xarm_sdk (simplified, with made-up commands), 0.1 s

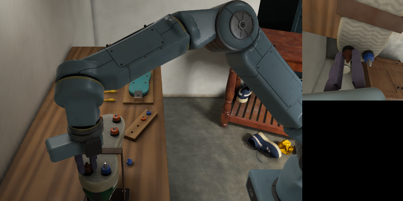R 618 102 207, 0 0 -100, -87 -48 0, 15. Camera 491 570 681, 0 -83 -55, -100 0 1
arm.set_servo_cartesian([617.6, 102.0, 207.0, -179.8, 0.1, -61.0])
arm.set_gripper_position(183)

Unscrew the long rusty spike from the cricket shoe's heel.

arm.set_servo_cartesian([617.6, 100.5, 206.9, -179.8, 0.1, -53.5])
arm.set_gripper_position(0)
